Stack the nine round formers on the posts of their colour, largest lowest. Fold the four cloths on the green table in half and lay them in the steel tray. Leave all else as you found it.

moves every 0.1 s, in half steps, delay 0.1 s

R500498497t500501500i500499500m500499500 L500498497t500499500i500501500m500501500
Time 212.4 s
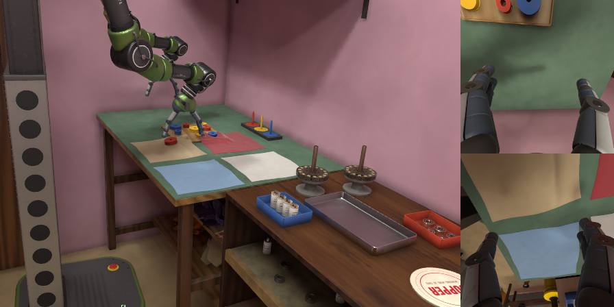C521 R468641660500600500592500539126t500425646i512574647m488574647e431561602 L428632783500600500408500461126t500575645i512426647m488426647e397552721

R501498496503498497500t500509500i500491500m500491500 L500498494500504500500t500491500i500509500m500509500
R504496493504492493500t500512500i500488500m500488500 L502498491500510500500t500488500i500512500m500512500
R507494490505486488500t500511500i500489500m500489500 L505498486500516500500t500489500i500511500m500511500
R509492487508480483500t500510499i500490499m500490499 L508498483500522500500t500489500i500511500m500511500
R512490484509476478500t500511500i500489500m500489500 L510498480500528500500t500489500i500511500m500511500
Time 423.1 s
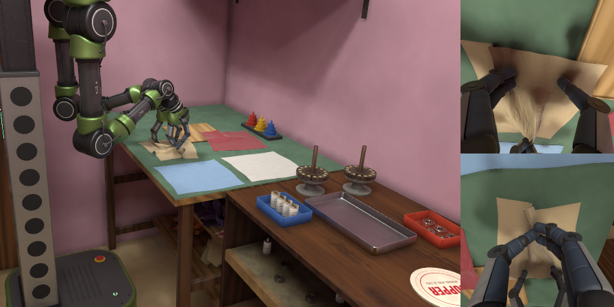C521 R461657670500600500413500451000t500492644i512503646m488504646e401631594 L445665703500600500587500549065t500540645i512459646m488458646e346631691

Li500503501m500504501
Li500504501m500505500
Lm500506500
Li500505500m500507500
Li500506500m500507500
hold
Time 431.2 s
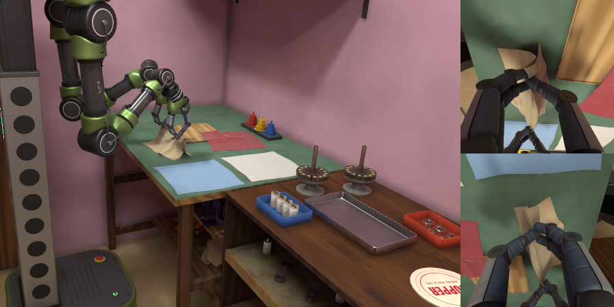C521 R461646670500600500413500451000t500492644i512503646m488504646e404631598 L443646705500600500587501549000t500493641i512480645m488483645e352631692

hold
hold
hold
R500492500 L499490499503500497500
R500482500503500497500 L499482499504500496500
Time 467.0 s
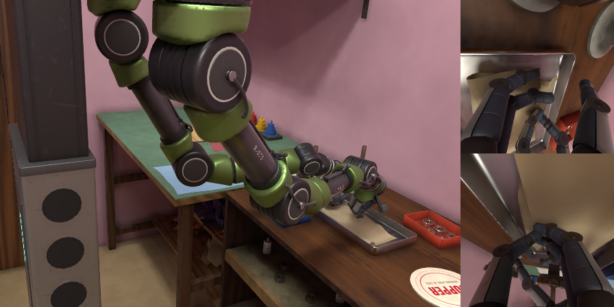C521 R616663559502589546410521462000t500500643i512502644m488502646e540609464 L604665576537590521579457544056t500579644i512496644m488517619e487620530

L516500509
L516502509
L519502509
L519502509
R499506499 L517502508
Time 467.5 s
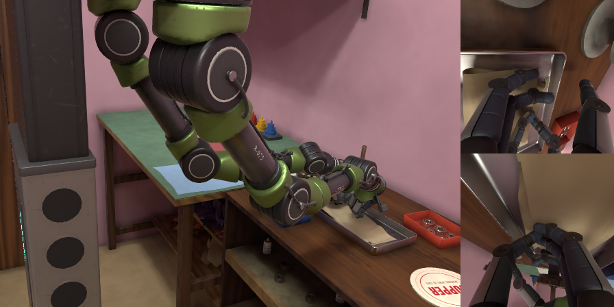C521 R616663559502589546410522462000t500500643i512502644m488502646e540609464 L608664578537590521579457544057t500579644i512494644m488517619e491617532

L515502508
R499504499 L513502506
hold
hold
hold
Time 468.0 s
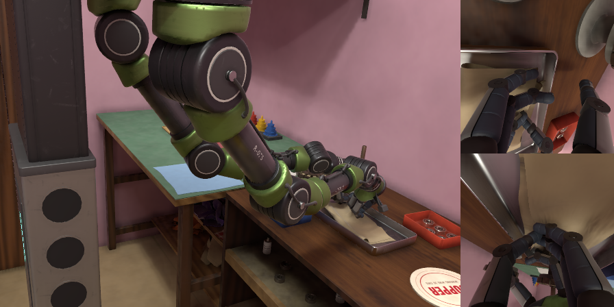C521 R616663559502589546410522462000t500500643i512502644m488502646e540609464 L611664579537590521579457544057t500579644i512494645m488517619e494615533

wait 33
L494502497
L488502495
L484502491
L478502488
L477502487
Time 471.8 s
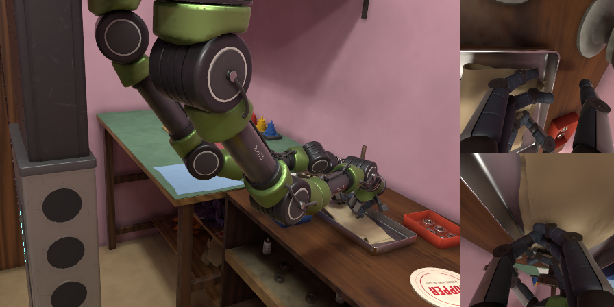C521 R616663559502589546410522462000t500500643i512502644m488502646e540609464 L610664578537590521579457544057t500579644i512494645m488517619e493616532

L474502487
L475502486
L475502486
L475502486
L475502486
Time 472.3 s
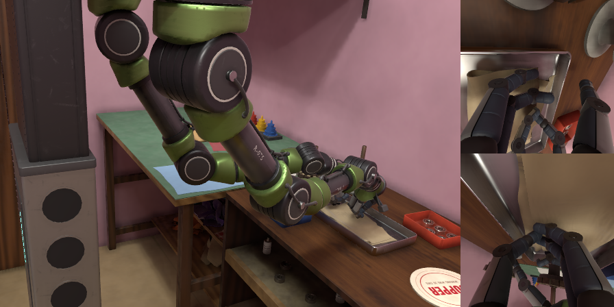C521 R616663559502589546410522462000t500500643i512502644m488502646e540609464 L605664576537590521579457544057t500579644i512494645m488517619e488619530

L475502486
L477502487
L479502487
L484500491
L490496493
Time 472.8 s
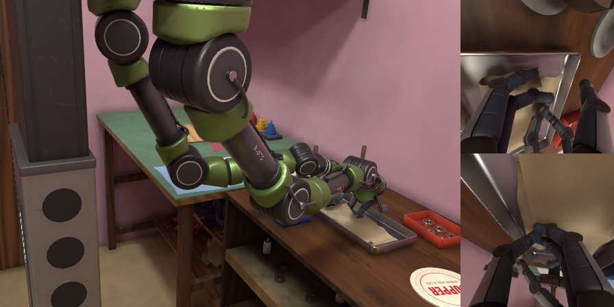C521 R616663559502589546410522462000t500500643i512502644m488502646e540609464 L600664574537590521579457544057t500579644i512494645m488517619e483622529

L494492497
L497486500
L499484504
L500486508
L500490508
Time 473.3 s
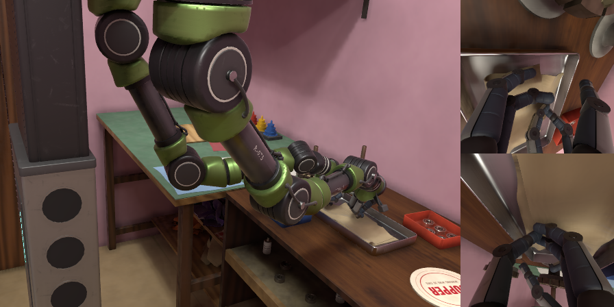C521 R616663559502589546410522462000t500500643i512502644m488502646e540609464 L599662574537590521579457544059t500579644i512489647m488517619e482623528

L500494506
hold
hold
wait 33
L503500503
L507500507
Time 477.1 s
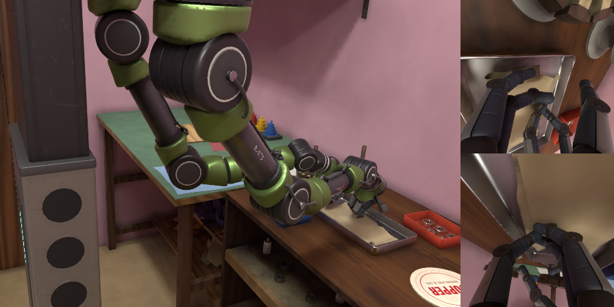C521 R616663559502589546410522462000t500500643i512502644m488502646e540609464 L599661575537590521579457544059t500579644i512489647m488517619e482622529

L510500509
L512500511
L510504509
L510506509
L506510505
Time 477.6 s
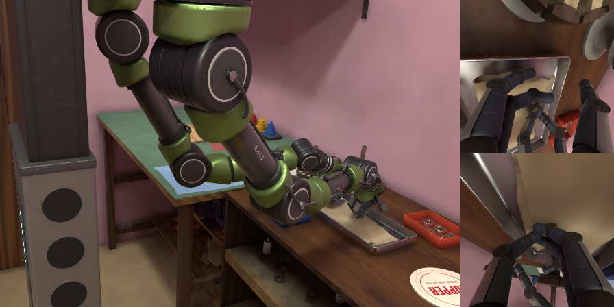C521 R616663559502589546410522462000t500500643i512502644m488502646e540609464 L602662577537590521579457544059t500579644i512489647m488517619e485621530

L503508503
hold
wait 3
L500500500
L503500503
L507500504
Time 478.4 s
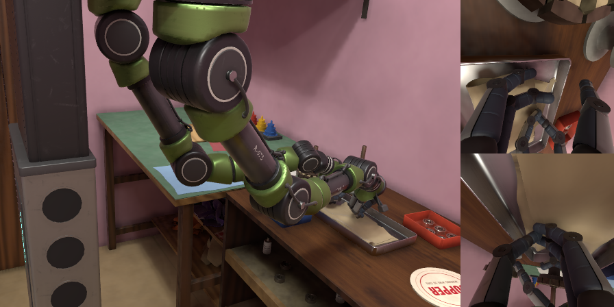C521 R616663559502589546410522462000t500500643i512502644m488502646e540609464 L603663577537590521579457544059t500579644i512490646m488517619e486620530

L512500508
L515500508
L515500508
L515500508
L513500506
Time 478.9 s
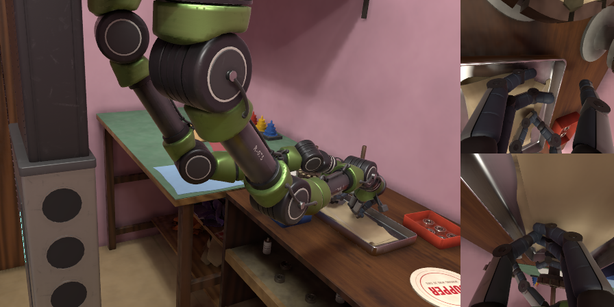C521 R616663559502589546410522462000t500500643i512502644m488502646e540609464 L605663579537590521579457544058t500579644i512491646m488517619e488619532

L515500508
L515500508
L515500508
L515500508
L515500508
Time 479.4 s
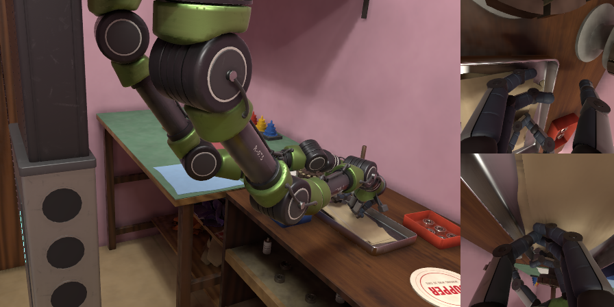C521 R616663559502589546410522462000t500500643i512502644m488502646e540609464 L608663581537591521579457544058t500579644i512491646m488517619e492616533

L513500506
L512500505
L509500505
hold
L501500501
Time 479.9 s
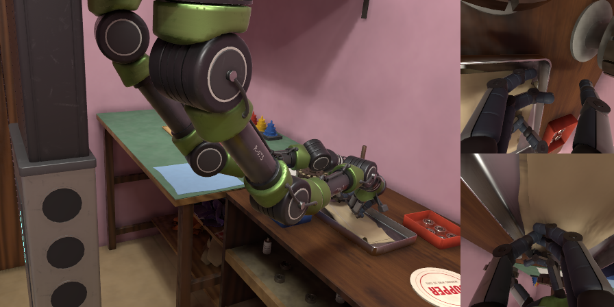C521 R616663559502589546410522462000t500500643i512502644m488502646e540609464 L611663582537591521579457544058t500579644i512491646m488517619e495614534

hold
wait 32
L494500497
L490498493
L484498491
L479498487
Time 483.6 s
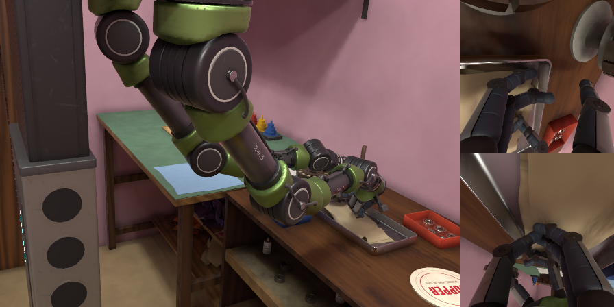C521 R616663559502589546410522462000t500500643i512502644m488502646e540609464 L611663582537590521579457544058t500579644i512491646m488517619e495614534

L477500487
L477500487
L477500487
L478498486
L476500484
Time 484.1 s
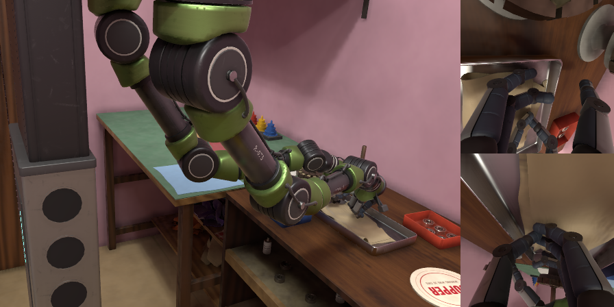C521 R616663559502589546410522462000t500500643i512502644m488502646e540609464 L606663579537590521579457544058t500579644i512491646m488517619e490618532

L478498486
L480498490
L484496491
L490490493
L493482496
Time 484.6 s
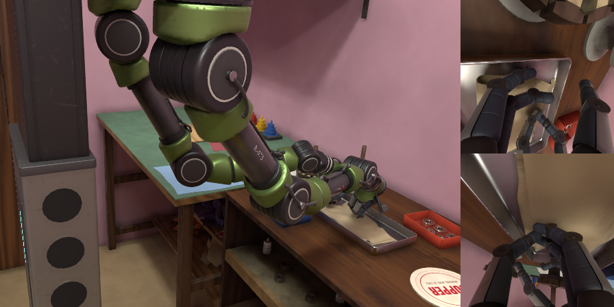C521 R616663559502589546410522462000t500500643i512502644m488502646e540609464 L602663577537590521579457544059t500579644i512490646m488517619e485621530

R497506497 L497470497
L499460499
L499460499
L500466500
L500478500
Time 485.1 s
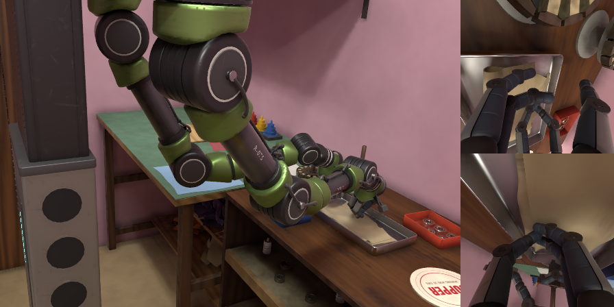C521 R616663559502589546410522462000t500499643i512502644m488502646e540609464 L601657577537590521579457544059t500579644i512489647m488517619e485621530

hold
hold
hold
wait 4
L496500499497498503500t500494502i500489501m500489511
L494500497495496509500t500485502i500476500m500448528
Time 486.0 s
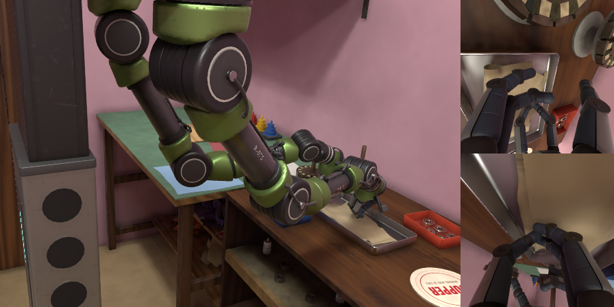C521 R616663559502589546410522462000t500499643i512502644m488502646e540609464 L602655577537590521579457544059t500579644i512489647m488517619e485621530

L490498496489492515500t500485501
L487498494486488522500t500489500
L484498494482484526500t500490499m500483502
L483500492480484528500t500489500
L483498492479484529500t500489500
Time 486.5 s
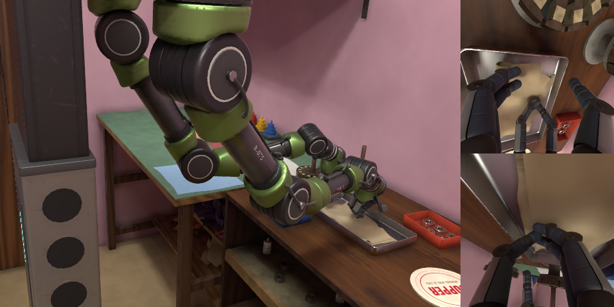C521 R616663559502589546410522462000t500499643i512502644m488502646e540609464 L599655576523596514580473554077t500559646i512466647m488466647e489618531

L481500494480484528500t500488500
L484498494483484525500t500489500
R497504497 L486500495484488521500t500489500
L490500496488490516500t500493500
L493498499492494512500i500504500m500505500
